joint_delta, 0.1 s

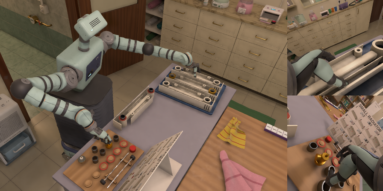R joints 47 127 -59 135 73 -31 68, 399 -416 918, 1 0 -100, 100 -7 1, 28, tips 13 11 91, 13 68 91, 5 36 62. L joints 75 42 -36 47 54 -92 132, 747 383 888, 41 -17 -90, -16 -98 11, 60, tips 14 2 104, 18 -70 105, 4 -71 105. Torso joints 183. Base. Camera 821 -1034 1968, -23 68 -69, 93 36 4

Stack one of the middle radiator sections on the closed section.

R490509473468473494566500t500500500i500500500m500500500 L500499499500499501501484t501468498i499511499m500504499
